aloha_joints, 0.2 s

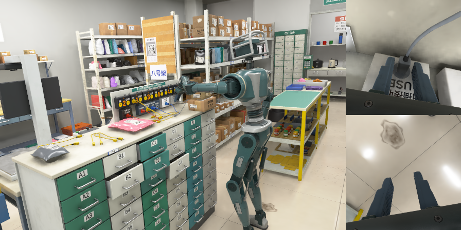R joints 2 56 -85 80 -164 25 -81, 93 -379 584, -1 -1 -100, 44 90 -1, 34. L joints 87 11 -79 60 60 -80 52, 669 64 1099, 47 3 -88, -6 100 0, 29. Torso joints 486. Base. Camera -747 1786 1515, 63 -74 -24, -77 -64 -6
[1.515, 0.184, -1.383, 1.039, 1.047, -1.393, 0.911, 0.26, 0.040, 0.985, -1.489, 1.389, -2.859, 0.430, -1.415, 0.31, 0.486, 0.000, 0.000, 0.000]

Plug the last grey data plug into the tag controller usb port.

[1.532, 0.211, -1.371, 1.107, 1.052, -1.438, 0.946, 0.26, 0.039, 0.985, -1.488, 1.389, -2.860, 0.430, -1.415, 0.31, 0.486, 0.000, 0.000, 0.000]
